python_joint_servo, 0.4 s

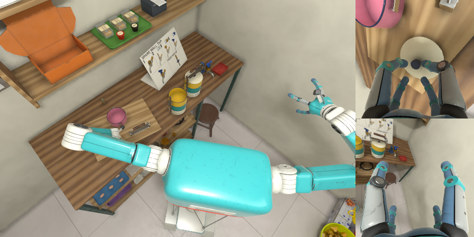R joints 40 95 21 130 -84 83 -39, 368 -333 577, 84 21 -50, 17 -98 -12, 126, tips 0 -73 123, 72 0 123, 0 72 123, -72 0 123. L joints 16 114 -76 124 -147 35 -8, 202 622 79, 19 35 -92, 33 -90 -28, 41, tips 0 27 123, 28 0 123, 0 -27 123, -28 0 123. Torso joints 533. Base. Camera -210 153 1252, 48 6 -87, 16 -99 3
right.servo_j([0.704, 1.658, 0.363, 2.269, -1.471, 1.446, -0.677])
right.gripper.move(0.126)
right.move_thumb(0.000, -0.073, 0.123)
right.move_index(0.072, 0.000, 0.123)
right.move_middle(0.000, 0.072, 0.123)
right.move_ring(-0.072, 0.000, 0.123)
left.servo_j([0.274, 1.985, -1.328, 2.158, -2.570, 0.617, -0.145])
left.gripper.move(0.041)
left.move_thumb(0.000, 0.027, 0.123)
left.move_index(0.028, 0.000, 0.123)
left.move_middle(0.000, -0.027, 0.123)
left.move_ring(-0.028, 0.000, 0.123)
torso.move(0.533)
base.move(0.000, 0.000, 0.000)

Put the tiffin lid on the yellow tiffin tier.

left.servo_j([0.269, 1.971, -1.332, 2.138, -2.576, 0.606, -0.140])
left.move_ring(-0.027, 0.000, 0.124)
